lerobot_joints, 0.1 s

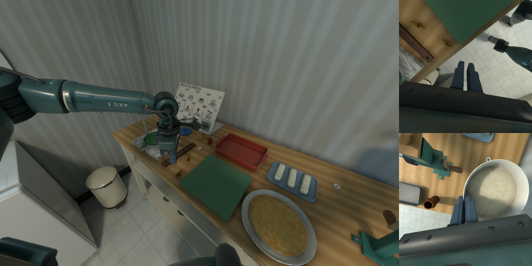R joints 124 78 -113 52 -74 102 -112, 404 -629 1130, 13 25 -96, 99 -5 13, 4. L joints 113 40 -114 107 -76 77 -19, 442 163 1044, 1 1 -100, -99 -16 -1, 8. Torso joints 449. Base. Head 10 34. Camera 117 14 1395, 81 14 -57, 17 -99 0
{"right_j1.pos": 123.9, "right_j2.pos": 77.6, "right_j3.pos": -112.6, "right_j4.pos": 51.8, "right_j5.pos": -74.3, "right_j6.pos": 101.9, "right_j7.pos": -111.6, "right_grip.pos": 3, "left_j1.pos": 113.0, "left_j2.pos": 39.5, "left_j3.pos": -113.7, "left_j4.pos": 106.7, "left_j5.pos": -75.9, "left_j6.pos": 77.1, "left_j7.pos": -19.1, "left_grip.pos": 7, "t1.pos": 448.6, "forward.pos": 0.0, "left.pos": 0.0, "turn_left.pos": 0.0, "pan.pos": 9.6, "tilt.pos": 34.4}

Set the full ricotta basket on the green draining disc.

{"right_j1.pos": 125.2, "right_j2.pos": 75.6, "right_j3.pos": -110.9, "right_j4.pos": 55.5, "right_j5.pos": -74.3, "right_j6.pos": 104.8, "right_j7.pos": -113.9, "right_grip.pos": 0, "left_j1.pos": 112.9, "left_j2.pos": 39.6, "left_j3.pos": -113.8, "left_j4.pos": 106.8, "left_j5.pos": -76.0, "left_j6.pos": 77.0, "left_j7.pos": -19.0, "left_grip.pos": 8, "t1.pos": 448.9, "forward.pos": 0.0, "left.pos": -0.1, "turn_left.pos": 0.0, "pan.pos": 9.5, "tilt.pos": 34.4}
